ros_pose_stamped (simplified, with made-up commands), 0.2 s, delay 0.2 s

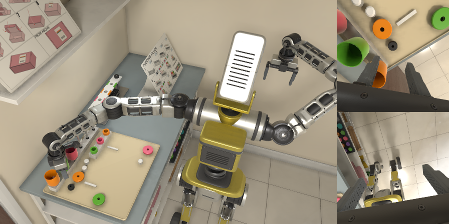R 366 -171 415, 0 0 -100, 0 -100 0, 110. L -312 638 150, 0 0 -100, -73 -68 0, 50. Base. Camera -846 -34 1250, 68 23 -70, 34 -94 2
right_pose: {position: {x: 0.3657, y: -0.1710, z: 0.4149}, orientation: {x: -1.000, y: 0.000, z: 0.000, w: 0.000}}
right_gripper: {position: 0.1100}
left_pose: {position: {x: -0.3118, y: 0.6383, z: 0.1501}, orientation: {x: 0.917, y: -0.400, z: 0.001, w: 0.002}}
left_gripper: {position: 0.0501}
base: {forward: 0.0000, left: 0.0000, turn_left: 0.000}

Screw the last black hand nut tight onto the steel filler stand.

right_pose: {position: {x: 0.3656, y: -0.1708, z: 0.4150}, orientation: {x: -1.000, y: 0.000, z: 0.000, w: 0.000}}
left_pose: {position: {x: -0.3118, y: 0.6382, z: 0.1391}, orientation: {x: 0.917, y: -0.399, z: 0.001, w: 0.002}}
base: {forward: -0.0005, left: 0.0000, turn_left: 0.000}
